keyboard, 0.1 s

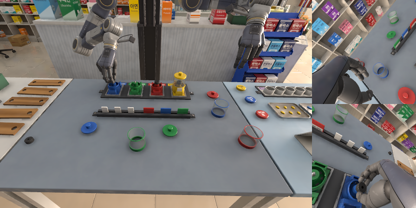R -208 367 628, 0 100 0, -24 0 -97, 19, tips 15 30 124, 25 64 125, 6 65 125, -11 43 56, -22 42 51. L 336 242 558, 0 100 0, 36 0 93, 29, tips 15 -25 125, 23 -69 126, 6 -69 125, -10 -40 66, -21 -39 60. Base. Camera 445, 1 64 77, 100 -2 0

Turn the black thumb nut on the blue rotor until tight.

R> q4 z4 thumb 0 -1 0 index 0 1 0 middle 0 1 0
